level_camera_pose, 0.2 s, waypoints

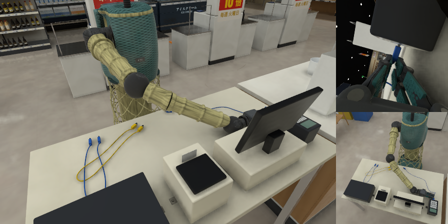R 503 598 803, 93 0 37, -1 100 1, 11. Base. Camera 1444, -1 58 81, 100 3 0
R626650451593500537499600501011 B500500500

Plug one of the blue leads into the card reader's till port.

R627650448593500537499600501000
